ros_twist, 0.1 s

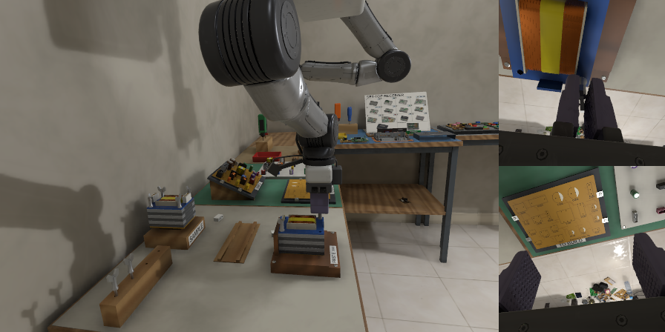R 143 -260 253, 0 0 -100, 1 -100 0, 94. L 6 200 107, 0 0 -100, 8 -100 0, 10. Base. Camera -59 857 379, 32 -92 -25, -95 -31 -7

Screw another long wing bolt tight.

right_twist: {linear: {x: 0.000, y: 0.000, z: 0.000}, angular: {x: 0.00, y: 0.00, z: 0.00}}
right_gripper: {position: 0.094}
left_twist: {linear: {x: 0.000, y: 0.000, z: 0.000}, angular: {x: 0.00, y: 0.00, z: -2.23}}
left_gripper: {position: 0.010}
cmd_vel: {linear: {x: 0.000, y: 0.000}, angular: {z: 0.00}}
